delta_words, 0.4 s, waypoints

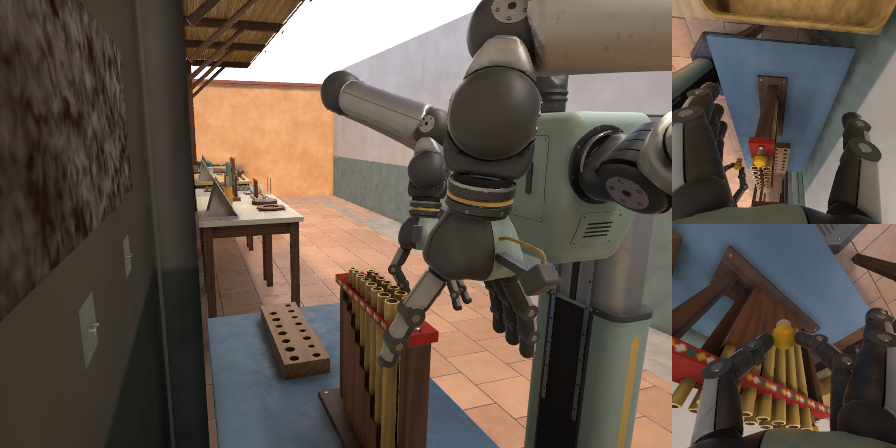R 156 293 794, -7 99 -13, 91 1 -42, 21, tips 0 -20 144, 23 88 141, 0 18 146, -23 78 145. L 126 211 427, -4 99 16, -95 1 -30, 126, tips 0 76 145, 23 -74 147, 0 -74 147, -23 -74 147. Base. Camera 567, 0 20 98, 100 0 0

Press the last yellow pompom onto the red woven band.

R left 17 up 72 away 19 ccw 17 tipleft 1 close 15t500506498i500494502m500490497r500500500 L right 0 tipaway 0 B500500500
